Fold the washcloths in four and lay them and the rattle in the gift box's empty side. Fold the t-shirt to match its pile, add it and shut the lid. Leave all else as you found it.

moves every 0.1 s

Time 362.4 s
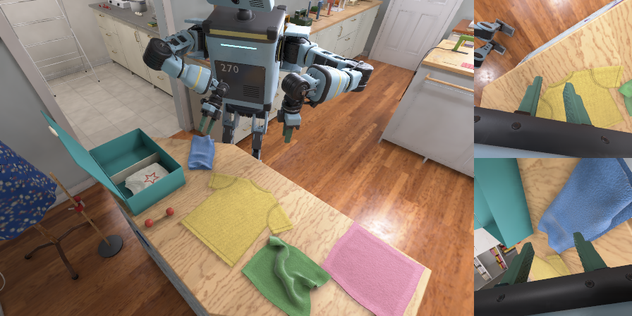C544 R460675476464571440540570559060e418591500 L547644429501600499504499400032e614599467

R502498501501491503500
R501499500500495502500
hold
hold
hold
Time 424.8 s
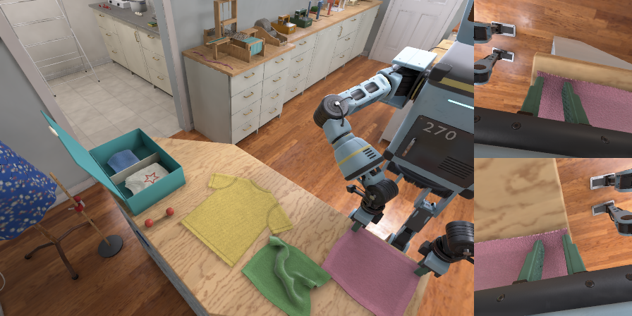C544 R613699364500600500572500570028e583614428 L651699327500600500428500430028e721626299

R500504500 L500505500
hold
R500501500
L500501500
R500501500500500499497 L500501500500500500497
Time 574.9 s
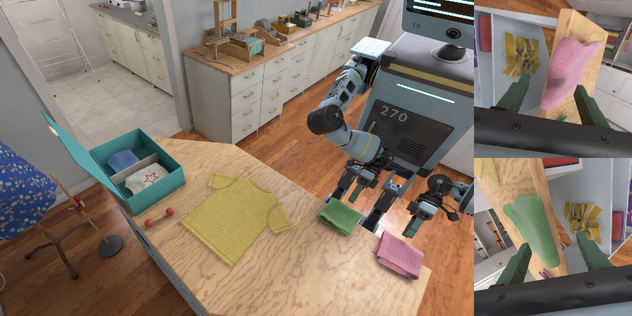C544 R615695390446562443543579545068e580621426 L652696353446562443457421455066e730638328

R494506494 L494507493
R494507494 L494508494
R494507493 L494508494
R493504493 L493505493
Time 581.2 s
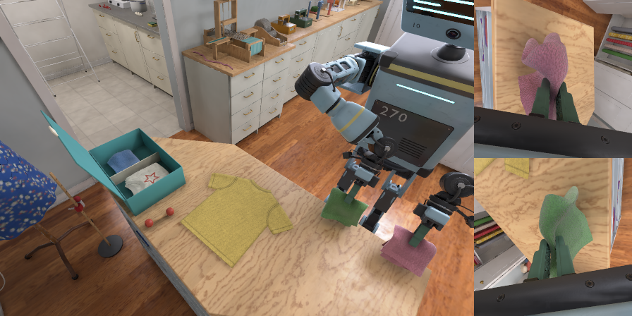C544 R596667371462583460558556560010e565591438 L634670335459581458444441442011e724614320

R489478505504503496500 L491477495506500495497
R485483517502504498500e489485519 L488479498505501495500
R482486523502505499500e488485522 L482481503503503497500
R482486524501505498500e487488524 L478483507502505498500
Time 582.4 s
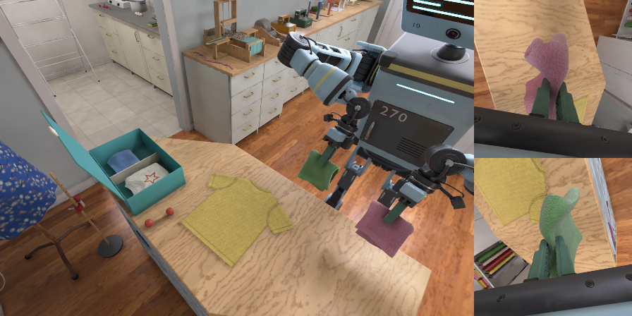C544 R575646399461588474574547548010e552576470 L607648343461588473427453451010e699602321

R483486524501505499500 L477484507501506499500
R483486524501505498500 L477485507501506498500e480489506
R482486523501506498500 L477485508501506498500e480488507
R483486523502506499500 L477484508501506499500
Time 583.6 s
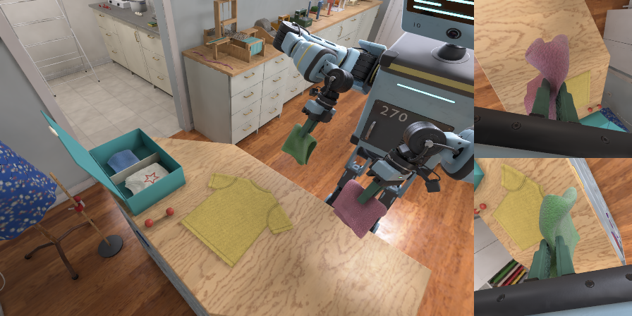C544 R561634420461591483582542537010e550575499 L588634350461591483418458463010e680594329

hold
hold
hold
hold
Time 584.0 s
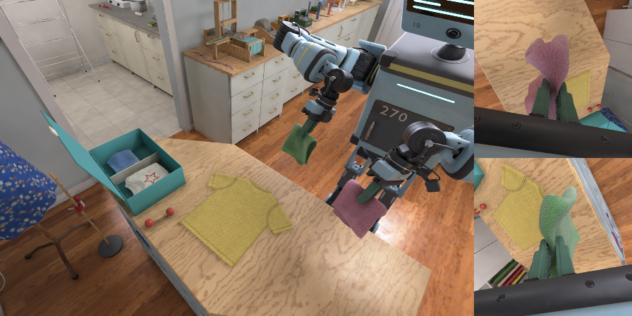C544 R561634420461591483582542537010e550575499 L588634350461591483418457463010e680594329

hold
hold
hold
hold
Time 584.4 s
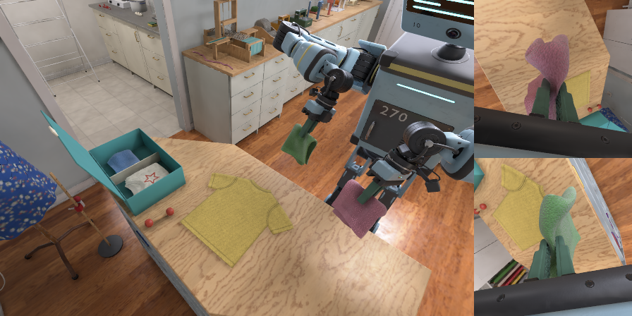C544 R561634420461591483582542537010e550575499 L588634350461591483418458463010e680594329

B500498500
B500496500
B500495501
B500493501
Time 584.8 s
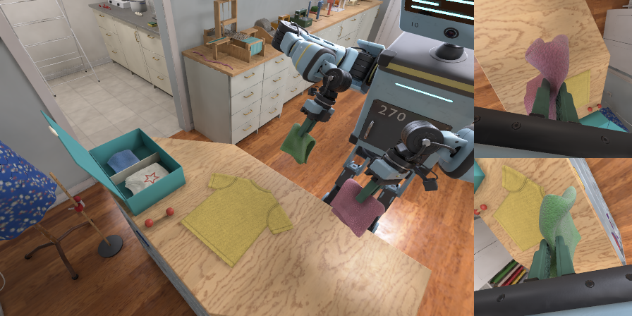C544 R560634421461591483582542538010e549575500 L587634351461591483418458462010e680594330

B500491501
B500489501
B500487501
B500485501
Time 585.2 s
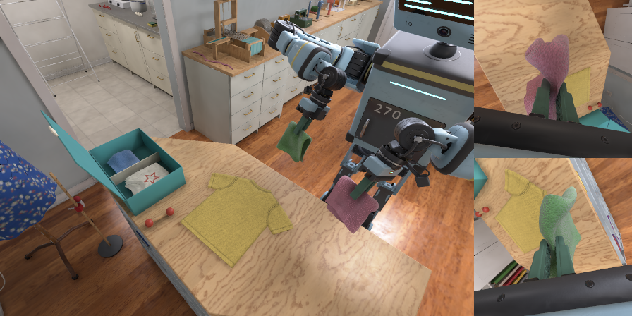C544 R556634424461591483582542538010e546575503 L583634354461591483418457462010e677594333

B500483502
B500481502
B500480502
B500478502
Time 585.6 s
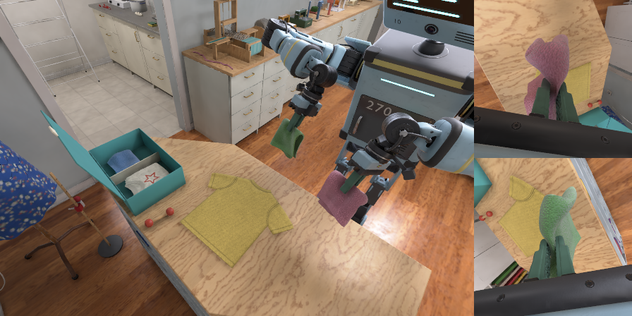C544 R550634430462591482582542538010e539575508 L578634360461591482418457462010e671594339

B500477503
B501475503
B501474503
B500472502
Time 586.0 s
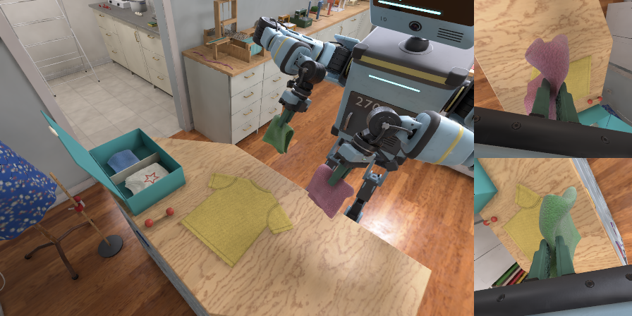C544 R542634436462591482582542539010e531575514 L570634366461591482418457461010e664594346

B500470503
B500469503
B500468503
B500467503
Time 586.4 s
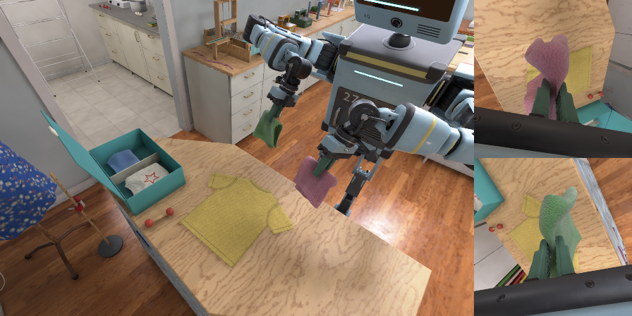C544 R532634445462591482581542540010e521575522 L561634376462591482419457460010e655594356

B500466504
B500465504
B500464504
B500464504
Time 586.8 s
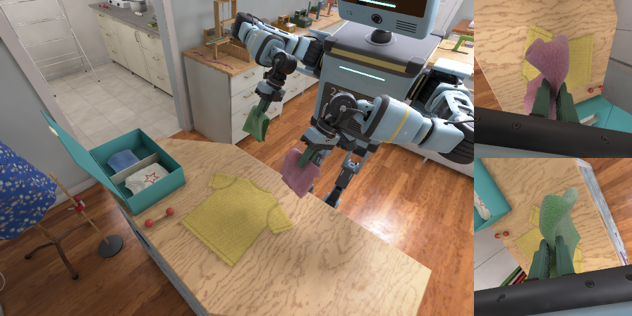C544 R521634454462591481581542541010e509575531 L551634385462590481419457459010e645594367

B500463504
B500462503
B501461503
B501461504
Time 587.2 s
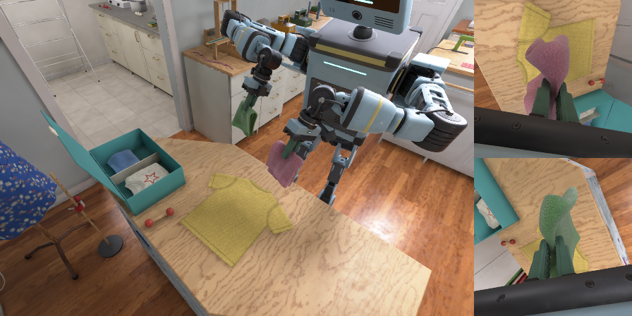C544 R508634464462591481580542542010e495575541 L539634396462590481420457459010e634594378

B500461505
B500460504
B500460504
B500460504
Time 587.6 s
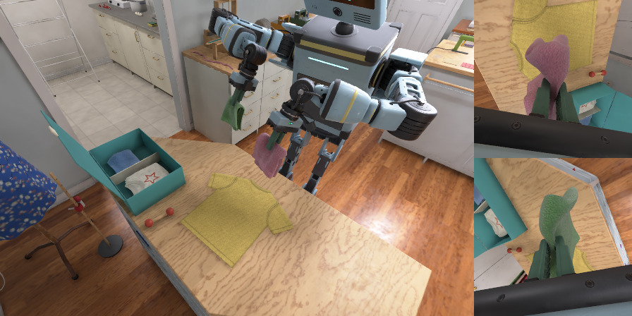C544 R496634475463591480580542543010e482575551 L527634406462590480420457457010e622594390

B500460504
B500461504
B500461504
B501461504
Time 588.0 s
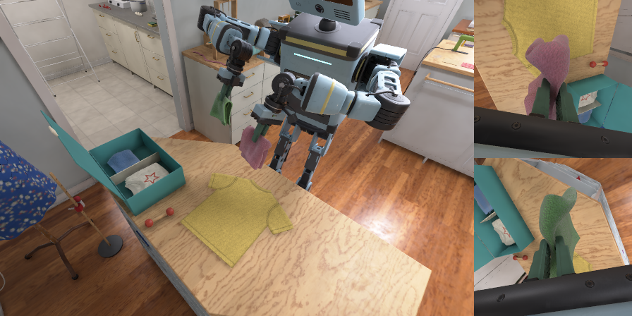C544 R483634485463591480579542544010e468575561 L515634417462590480421457457010e610594401

B501462504
B500461504
B500462504
B500464504
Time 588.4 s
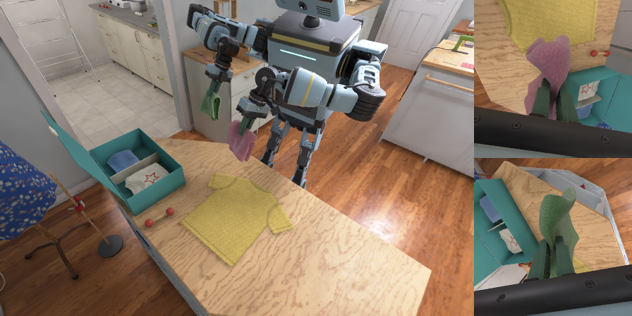C544 R470634494463591479579542544010e454575570 L503634427463591479421457456010e599594412

B500465503
B500465503
B500465504
B500467504
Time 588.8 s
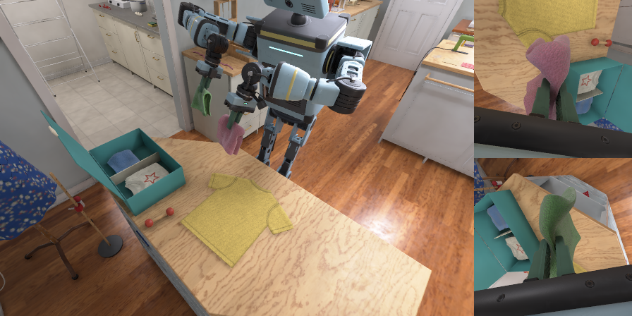C544 R460634501463591479578542545010e441575579 L494634434463591479422457455010e588594422

B500468503
B500469503
B500471503
B500473503
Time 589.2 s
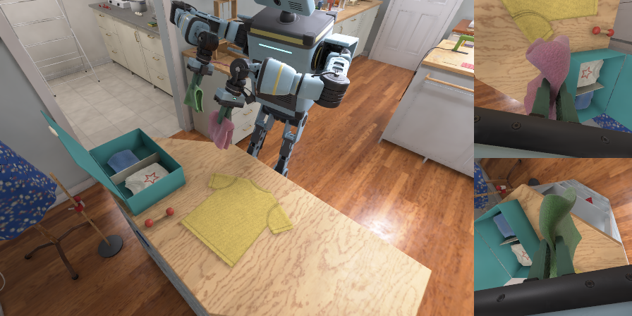C544 R448634510464591478578542546010e430575586 L483634443463591479422457454010e578594431

B501474502
B501475502
B500476503
B500478503
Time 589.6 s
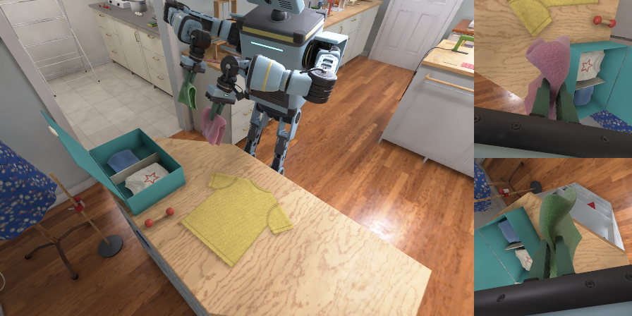C544 R440634516464591478578542547010e421575592 L475634449463591478422458453010e570594438

B500480502
B500482501
B500484501
B500485502
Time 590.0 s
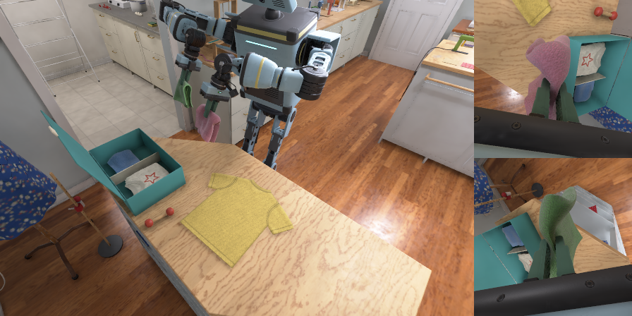C544 R434634520464591478577542547010e414575596 L469634453464591478423458453010e564594443

B500487502
B500489501
L500500500500499500500 B500491501
B500493501
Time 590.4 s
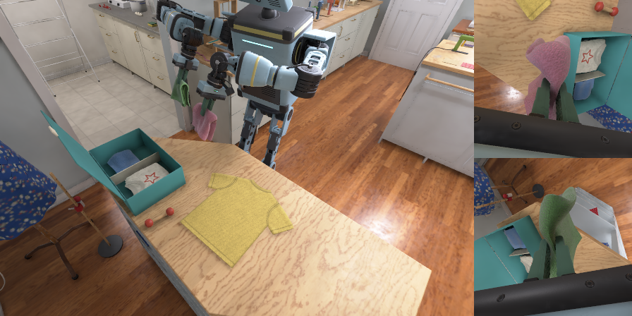C544 R430634522464591478577542547010e410575599 L466634456464590478423457452010e561594447

B500495500
B500497500
hold
B501498501
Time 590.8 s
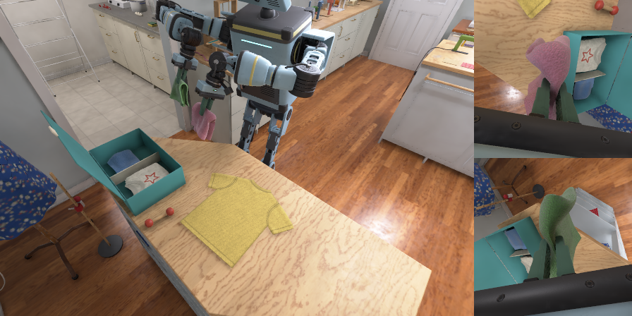C544 R429634523464591478577542547010e409575600 L465634457464590478423457452010e560594448

L501500499 B502495501
B503492502
B505489503
B507485504
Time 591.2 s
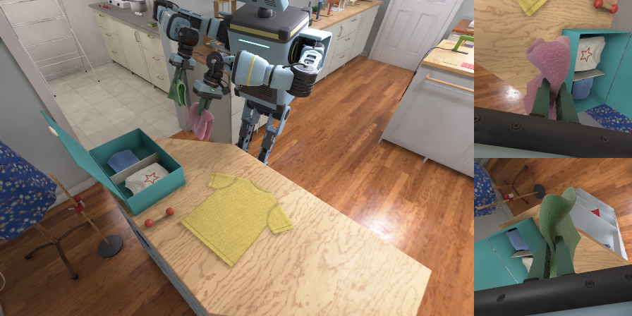C544 R426634523464591478577542548010e405575600 L462634457464590477423457452010e557594448

B509482505
B510480506
B511477507
B512474508
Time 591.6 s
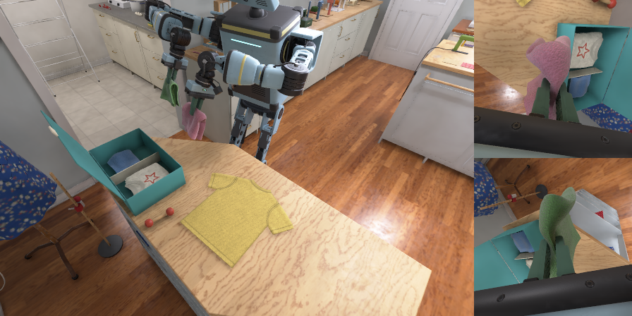C544 R416634523464591477576542549010e395575599 L454634457464590477424457450010e549594451

B514472508
B515469509
B516467509
B517466510
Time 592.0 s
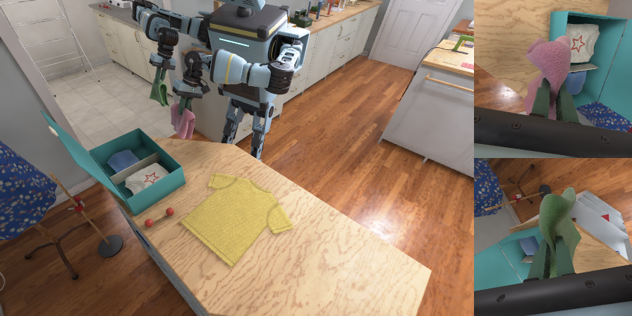C544 R402634522465591476575542551010e379575598 L441634458465590476426457448010e538594454

B517465510
B517464511
B518463511
B519462511
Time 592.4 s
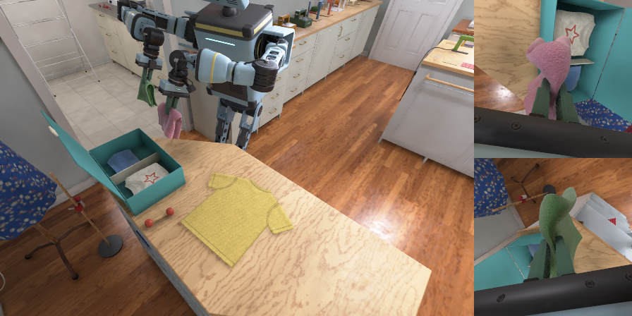C544 R386634521466591475573542554010e361575596 L428634458466590475428457446010e524594457

B519462511
B519462511
B518462511
B517463511
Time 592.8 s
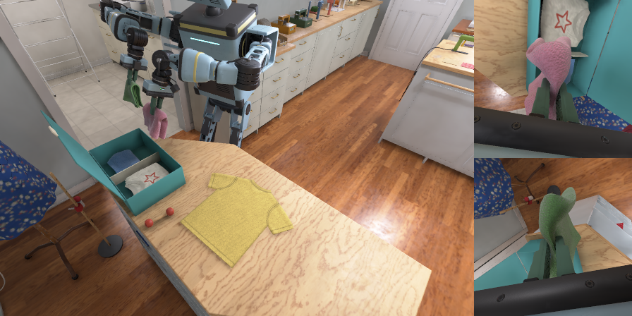C544 R369634519467591474571542556010e342575593 L413634458467591473429457443010e509594460

B517464510
B517465510
B517467510
B515469509
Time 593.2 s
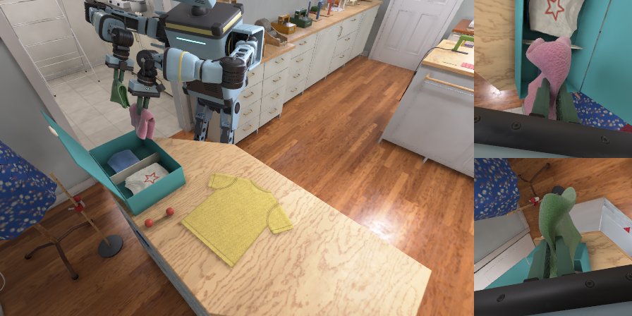C544 R355634518468591473569542558010e324575590 L401634457468591472431457442010e496594462

B514471508
B513473508
B512476507
B511478506
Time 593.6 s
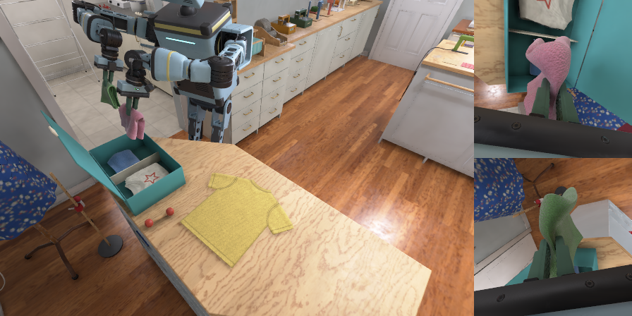C544 R342634515468591472568542560010e310575588 L389634456468591472432457440010e485594464

B509480506
B507484505
B506487504
B505491502
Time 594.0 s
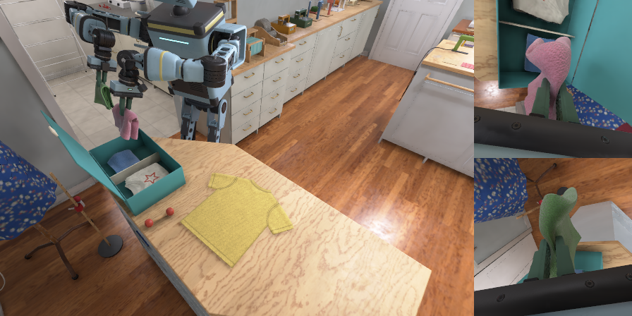C544 R336634514469591471567542561010e302575586 L383634456469591471433457439010e479594465

B503494502
hold
hold
hold
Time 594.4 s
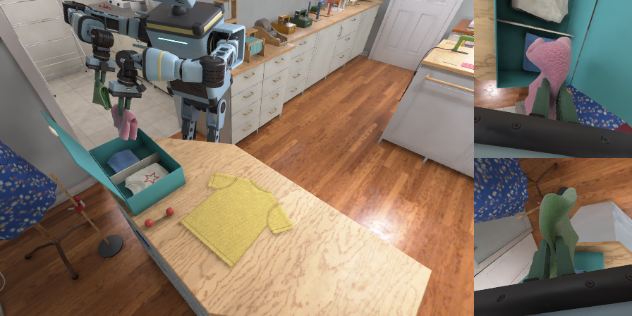C544 R335634514469591471567542561010e300575585 L383634456469591471433458439010e477594465

hold
hold
hold
hold
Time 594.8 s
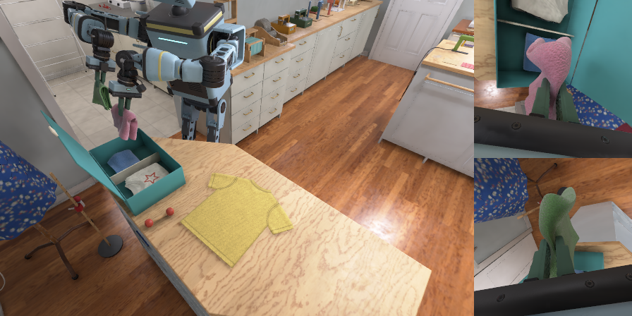C544 R335634514469591471567542561010e300575585 L383634456469591471433457439010e477594465

hold
hold
hold
hold
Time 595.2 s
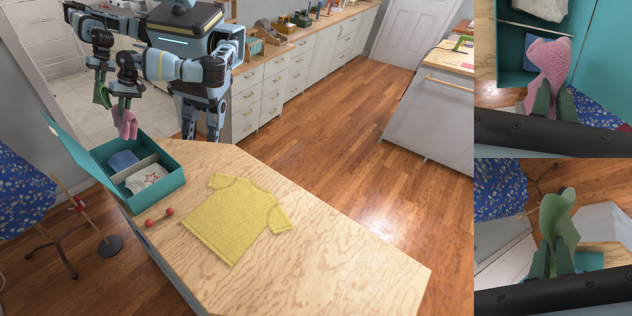C544 R335634514469591471567542561010e300575585 L383634456469591471433457439010e477594465

hold
hold
hold
hold
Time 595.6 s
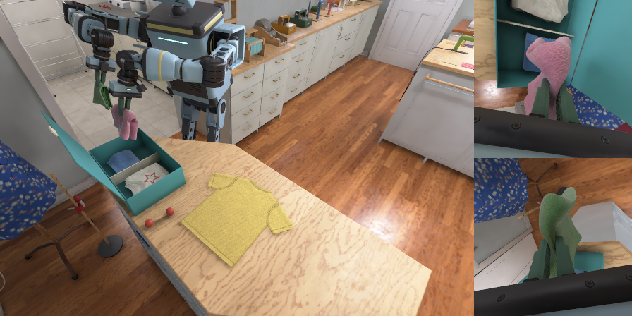C544 R335634514469591471567542561010e300575585 L383634456469591471434457439010e477594465

hold
hold
hold
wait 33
L495502497
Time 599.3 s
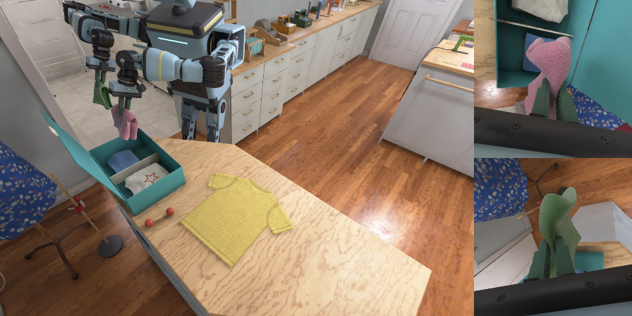C544 R335634514469591471567542561010e300575585 L383634456469591471434457439010e477594465

L490504493
L485507490
L481508487500499500500
L479509485
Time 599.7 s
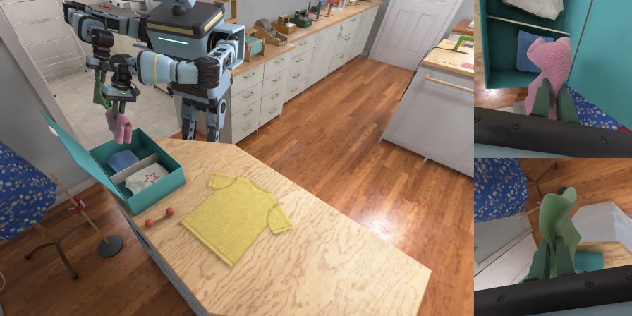C544 R335634514469591471567542561010e300575585 L376637451469591471434458438010e471596466

L479509485500499500500
L479509485
L479509486
L483513488
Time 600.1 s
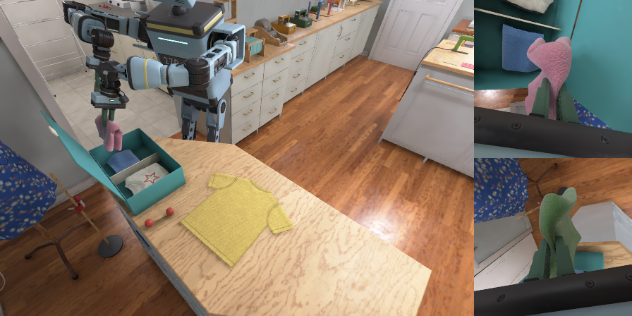C544 R335634514469591471567542561010e300575585 L367641445469591471434458438010e461598469

L488518491500499500500
L492522493
L496524496
L497521498
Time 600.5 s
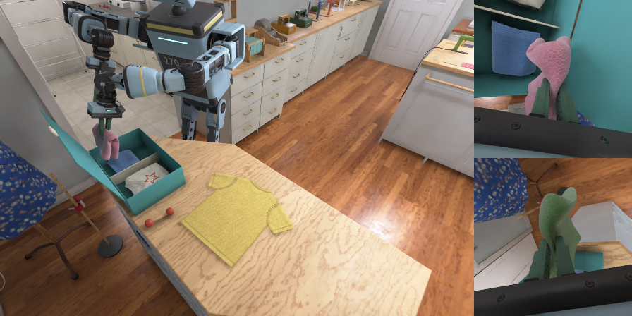C544 R335634514469591471567542561010e300575585 L363650442470591471434458438010e456603471

L498515498
L499508499
Le500498500
hold
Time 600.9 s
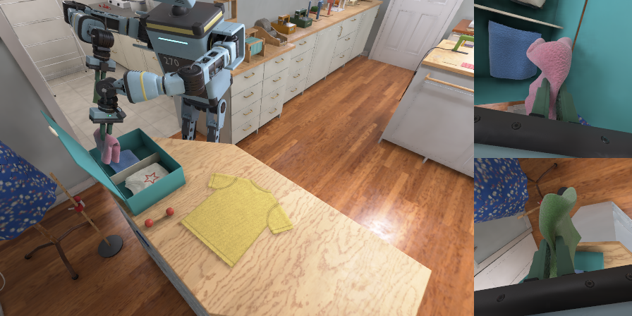C544 R335634514469591471567542561010e300575585 L362655442469591471434458438010e455605472

hold
hold
hold
hold
